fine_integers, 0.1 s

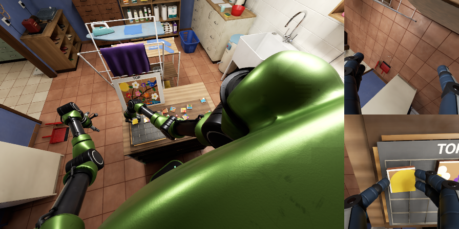R 615 -35 67, -1 -1 -100, -33 -94 1, 44, tips 0 -30 145, 12 31 147, -12 31 147. L 727 221 181, 48 0 -88, -88 0 -48, 126, tips 0 75 145, 12 -74 147, -12 -74 147. Base. Head -37 61. Camera 89 -38 955, 38 -29 -88, -60 -80 0
61542,-3495,6672,30903,-5231,-146,4352,0,-2992,14509,1152,3059,14684,-1151,3081,14655,72747,22146,18135,-19424,19430,-4943,12610,0,7519,14542,1152,-7410,14652,-1151,-7410,14652,0,0,0,-6412,10687

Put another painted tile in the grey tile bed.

62038,-2712,6418,30878,-6139,-8,2910,0,-2239,14349,1151,2285,14557,-1152,2407,14549,72754,22114,18138,-19415,19427,-4950,12610,0,7519,14542,1151,-7410,14652,-1151,-7410,14652,-8,-8,2,-6396,10685
